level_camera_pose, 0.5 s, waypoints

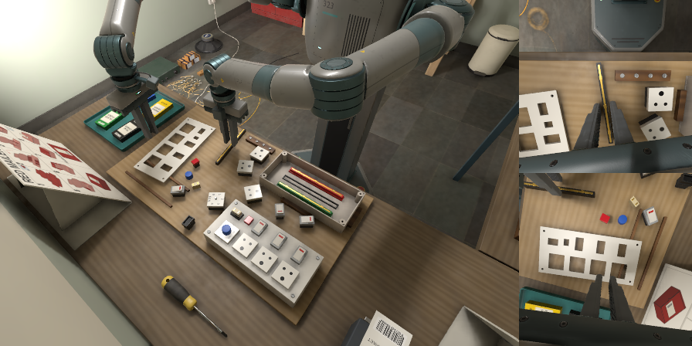R -353 600 637, 0 100 0, -50 0 -87, 14. L -115 677 669, 0 100 0, 87 0 -48, 19. Base. Camera 727, -2 79 62, 100 3 0
R412650409500600500450500413014 L471669417500600500587500452019 B500500500

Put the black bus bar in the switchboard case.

R412650409500600499450499413014 L471673417
